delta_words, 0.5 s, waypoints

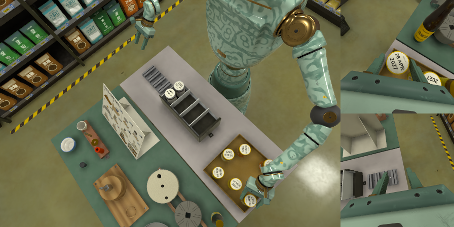R -301 957 741, -49 77 -42, -65 0 76, 50. L 223 1082 -71, -32 77 -56, -87 0 50, 66. Base. Camera 1173, -13 94 32, 99 13 0

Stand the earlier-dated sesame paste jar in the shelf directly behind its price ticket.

R right 0 L down 1 close 23 B500500500
